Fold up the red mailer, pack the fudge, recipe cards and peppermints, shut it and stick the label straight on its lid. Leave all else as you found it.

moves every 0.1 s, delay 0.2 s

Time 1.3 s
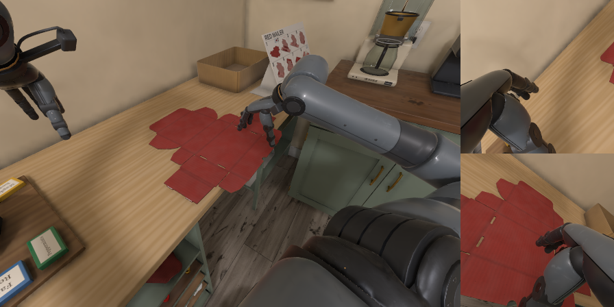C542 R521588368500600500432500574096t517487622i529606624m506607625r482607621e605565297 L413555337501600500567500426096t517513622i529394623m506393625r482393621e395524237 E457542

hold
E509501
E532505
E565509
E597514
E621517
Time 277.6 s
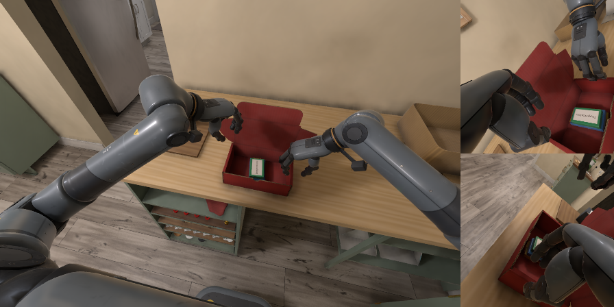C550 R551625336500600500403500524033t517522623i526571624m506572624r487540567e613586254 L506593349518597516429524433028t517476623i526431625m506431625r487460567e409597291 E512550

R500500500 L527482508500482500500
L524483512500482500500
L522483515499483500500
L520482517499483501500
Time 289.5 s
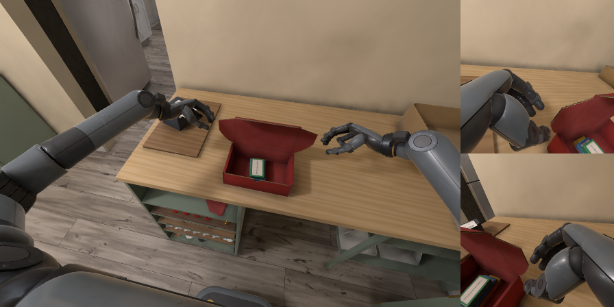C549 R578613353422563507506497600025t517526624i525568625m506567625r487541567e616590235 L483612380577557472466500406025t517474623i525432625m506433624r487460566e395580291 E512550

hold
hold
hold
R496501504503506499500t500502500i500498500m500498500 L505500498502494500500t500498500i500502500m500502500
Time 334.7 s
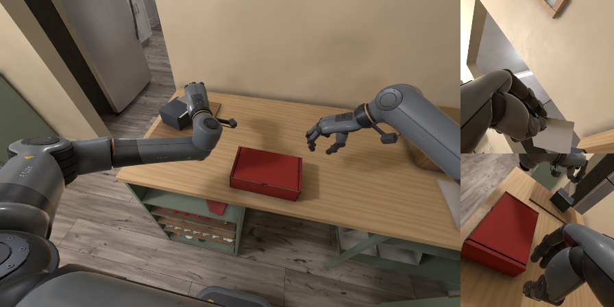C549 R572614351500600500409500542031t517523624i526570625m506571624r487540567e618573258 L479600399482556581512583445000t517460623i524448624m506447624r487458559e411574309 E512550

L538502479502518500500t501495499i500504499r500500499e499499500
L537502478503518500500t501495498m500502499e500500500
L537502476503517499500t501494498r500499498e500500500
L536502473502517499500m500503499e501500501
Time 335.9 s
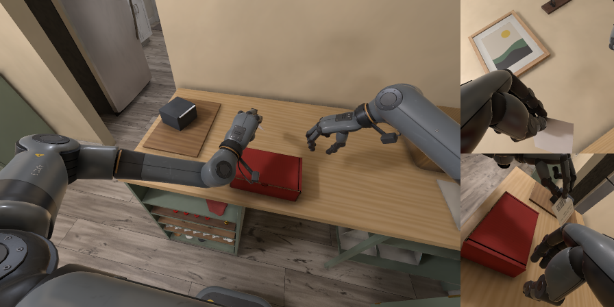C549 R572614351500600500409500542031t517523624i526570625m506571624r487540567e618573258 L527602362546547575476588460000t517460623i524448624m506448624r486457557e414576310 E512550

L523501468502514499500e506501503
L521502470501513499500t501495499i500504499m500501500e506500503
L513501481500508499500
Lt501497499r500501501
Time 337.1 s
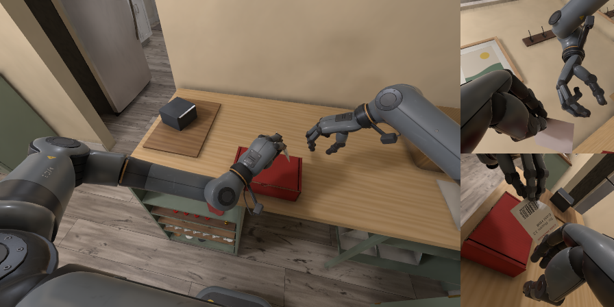C549 R572615351500600500409500542031t517523624i526570625m506571624r487540567e618573258 L536608343563544564469590468000t517460623i524448625m506448624r487458558e415579309 E512550

L495520494e500503499
L495518495499500502500
L496516494498500502500
L496515495498500502500
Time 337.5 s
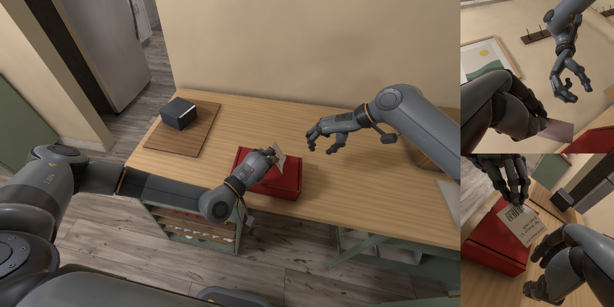C549 R572614351500600500409500542031t517523624i526570625m506571624r487540567e618573258 L533618340563545563468589468000t517460623i524448625m506448624r487458558e414581308 E512550

L496514495498500502500
L496514496
L497512497499500501500
L499506498499500501500
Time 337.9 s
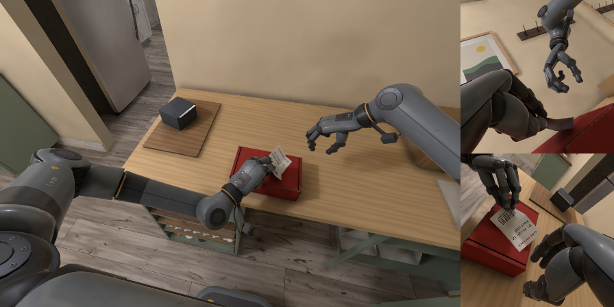C549 R572614351500600500409500542031t517523624i526570625m506571624r487540567e618573258 L531625337562549561465587465000t517460623i524448625m506448624r487458558e414583306 E512550

L500502499
hold
hold
L500499500497497496500
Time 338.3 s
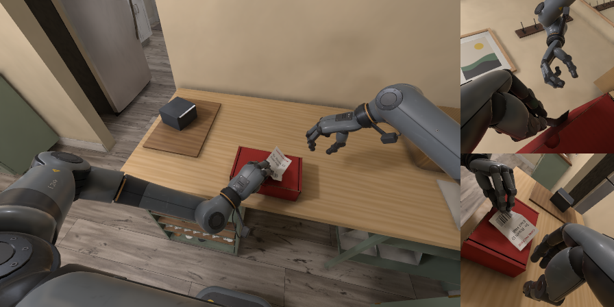C549 R572614351500600500409500542031t517523624i526570625m506571624r487540567e618573258 L530627337561550561465587465000t517460623i524448625m506448624r487458558e414584306 E512550

L500498500495495492500
L500497500494494490500
L500497500494493490500e505511496
L500499499494494490500
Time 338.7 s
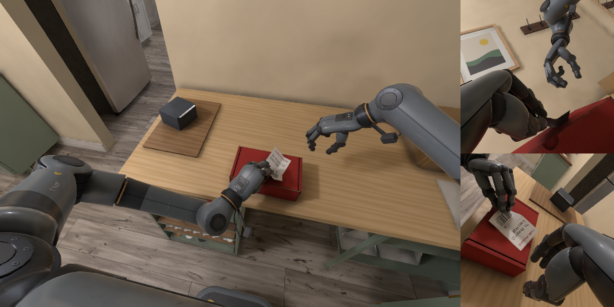C549 R572614351500600500409500542031t517523624i526570625m506571624r487540567e618573258 L530626337562549561473587458000t517460623i524448625m506448624r487458558e414587304 E512550

L500501500495494490500
L500502500495494490500
L499503500494494490500
L500504499494494490500
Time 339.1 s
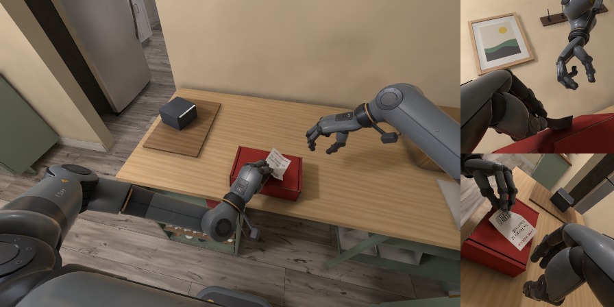C549 R572614351500600500409500542031t517523624i526570625m506571624r487540567e618573258 L530626337564544563493585448000t517460623i524448625m506448624r487458558e417593301 E512550

L500504499495495491500
L500502500497497494500
hold
hold
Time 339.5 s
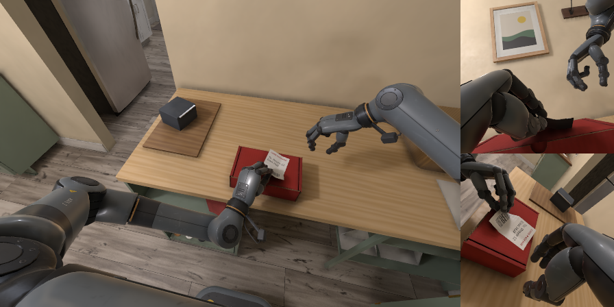C549 R572614351500600500409500542031t517523624i526570625m506571624r487540567e618573258 L530627337565541565507581442000t517460623i524448625m506448625r487458558e419598298 E512550

L501499500498498499500
L502498500497495498500
L503498499497494497500
L503499499497494497500
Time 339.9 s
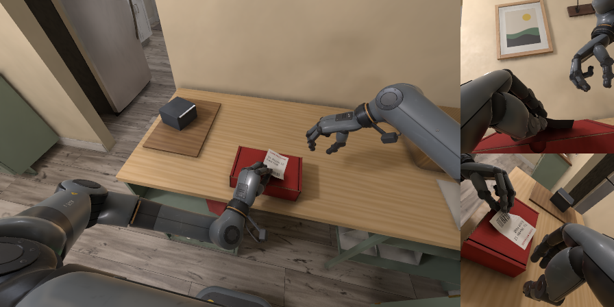C549 R572614351500600500409500542031t517523624i526570625m506571624r487540567e618573258 L531627337564541565510579440000t517460623i524448625m506448625r487458558e420599297 E512550

L502500500498494497500
L502501499498494497500e510507497
L502503499497494497500
L503503500497495497500
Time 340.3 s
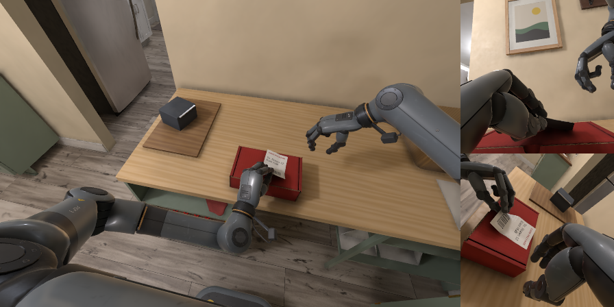C549 R572614351500600500409500542031t517523624i526570625m506571624r487540567e618573258 L531627337559541570520576439000t517460623i524448625m506448625r487458558e424603295 E512550

L502502500499497498500
hold
hold
R484504503500497500500 L500500500t500494498m500503498
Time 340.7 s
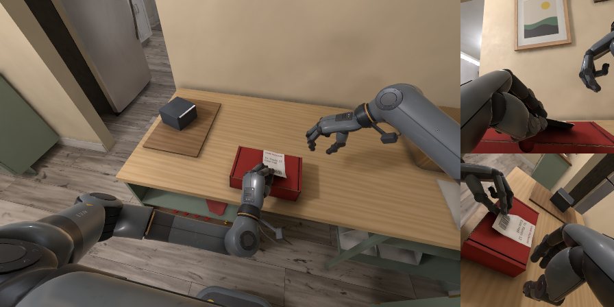C549 R572614351500600500409500542031t517523624i526570625m506571624r487540567e618573258 L532628337556541572526574438000t517461623i524449625m506447625r487458558e426605294 E512550

R469507506500495500500 L500500499500502500500t500493498i500503499m500504498r500500499
R464508507500495500500 L499500499499503500500
R464508507500495500500 L499500499499503500500
R464509506500494500500 L499500498500503500500
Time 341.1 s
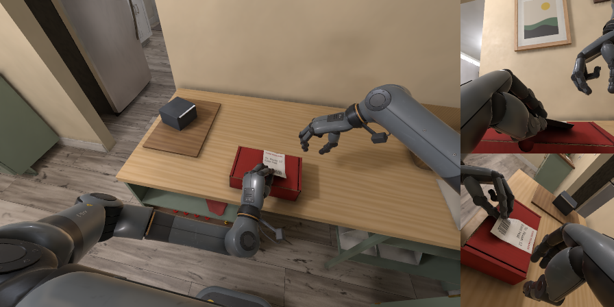C549 R563616353500600500407500537031t517523624i526570625m506571624r487540567e614575263 L532628336557541571525574437000t516460623i524449625m506446625r487458558e425605294 E512550

R464508507500494500500 L500500498500503500500
R464508507500495500500
R467508506500495500500
R480505503
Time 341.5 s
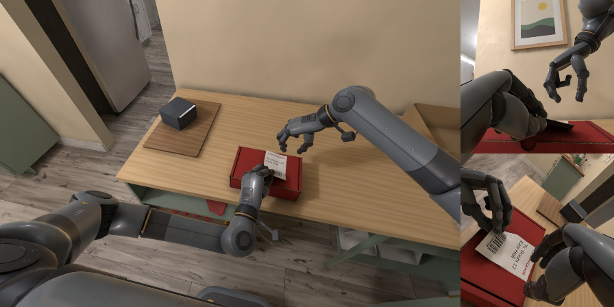C549 R547620356500600500404500529031t517523624i526570625m506571624r487540567e606578272 L532628336560541568522574436000t516460623i524449625m506446625r487458557e424604295 E512550

R494501501
hold
hold
R502507499502500507500
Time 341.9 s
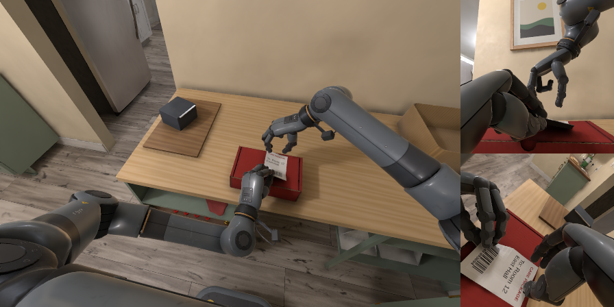C549 R540622357500600500403500526031t517523624i526570625m506571624r487540567e603579274 L532628336560541568522574436000t516460623i524449625m506446625r487458557e424604295 E512550

R503514497504500513500
R504516497503500511500e505511486
R502514499502500506500
R500512500
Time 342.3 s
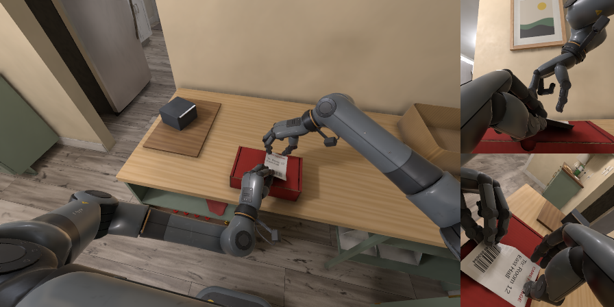C549 R541626356488599503404488525031t517523624i526570625m506571624r487540567e605583269 L532628335560541568522574436000t516460623i524449625m506446625r487458557e424604295 E512550

R499511500
R499509500498500496500 Lt502494498r500499499
R499510500497500492500t499500500
R498510501497500490500
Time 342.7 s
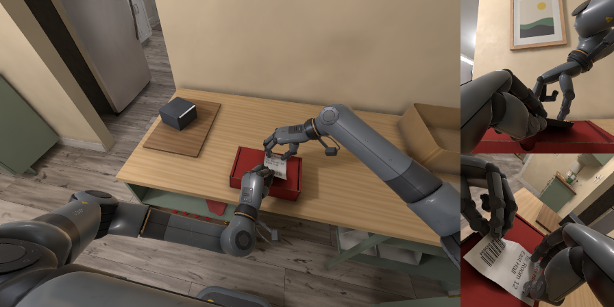C549 R541630357487599504404487525030t517524623i526570625m506571624r487540567e604584270 L532628336560541568522574436000t516460623i524448625m506447625r486457557e424604295 E512550

R498510500497500491500
R499509500498500495500t499498501 Lt501496499i500502499m500502499r500501501
R501508500499500498500m500500501 Li500503499
Rt499499500i500501500 L500500500500500500500t501494498m500503499
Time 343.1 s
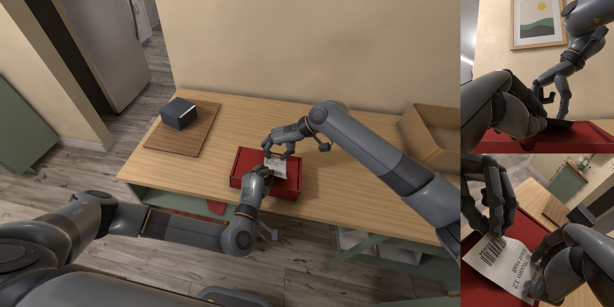C549 R540630357500600500403500526030t517523623i526570625m506570624r487540567e603582273 L532628336560541568522574436000t517460623i524448625m506447625r486457557e424604295 E512550

Li500504499
Lt501495498i500503499m500503499
Rm500501501 Lt500498499i500501499m500501499
Rm500501502 Lt500501500i500499500m500499500
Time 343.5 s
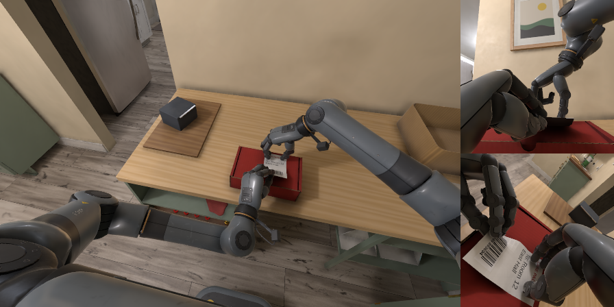C549 R540630357500600500403500526030t517523623i526570624m506570624r487540567e603582274 L532628336560541568522574436000t517460623i524448625m506447625r487458557e424604295 E512550

Ri500501500m500502502 Lt500501500i500498500m500498500
Rt498499500 Lt500502500i500498500m500497500
R502508500 Lt500503500i500497500m500497500
Rt498499501m500503502 L501501501t500507500i501493500m500494500r500500501
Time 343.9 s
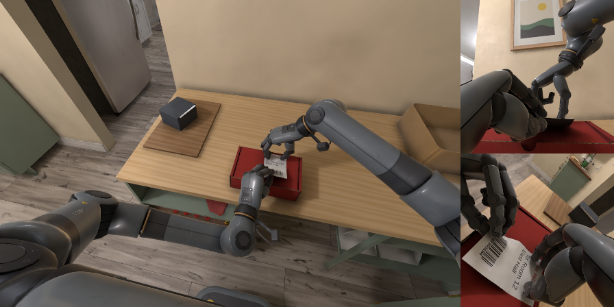C549 R540630357500600501403499526031t517523623i526571624m506569624r487540567e603582273 L532628336560541568522574436000t516462623i524446625m506445625r487458557e424604295 E512550

Lt501511500i501490500m500492500r500501505
Lt501512500r500502506
Lt502510500r500502506
Rt498499500 Lt501505500r500501505
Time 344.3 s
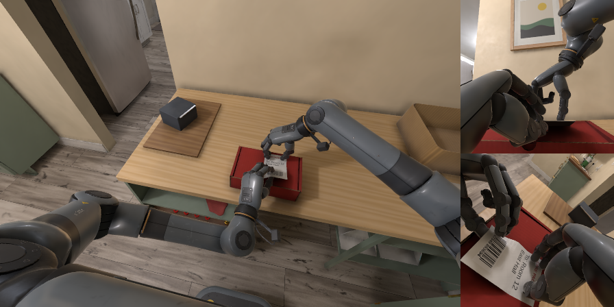C549 R540630357500600501403500526031t517523624i526571624m506570625r487540567e603582274 L532628336560541568522574436016t516471623i525438625m506438625r487459561e424604295 E512550

Lt500498500
Rm500502501 Lt499495500
hold
hold
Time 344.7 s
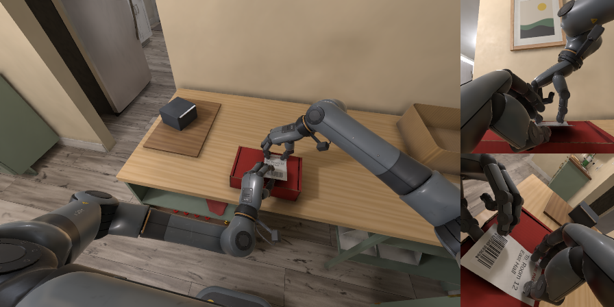C549 R540630357500600501403500526031t517523624i526571624m506571625r487540567e603582274 L532628336560541568522574436020t517473623i525436625m506436625r487460566e424604295 E512550

hold
L500500501
L498500499
Rm500503501 L496501496
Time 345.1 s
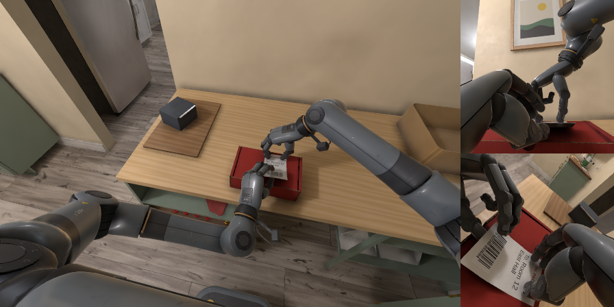C549 R540630357500600501403500526031t517523624i526571624m506571625r487540567e603582274 L532627336560541568522574436018t517470623i525436625m506436625r487460566e424604295 E512550

L495501495
L495500496
Rt499499500 L496501496
L495501495
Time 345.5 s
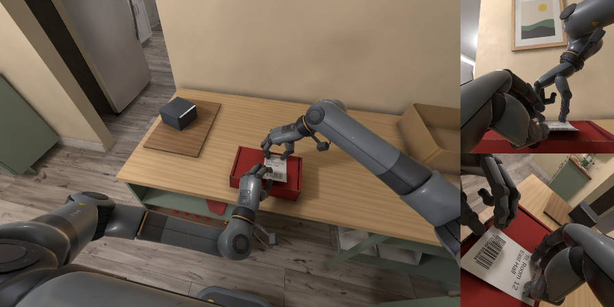C549 R540630357500600501403500526031t517523624i526571624m506571625r487540567e603582274 L530627333560541568522574436018t517470623i525436625m506436625r487460566e422604294 E512550

Rm500502501 L494500494
L493499493
L490497489
L488496487e489496497
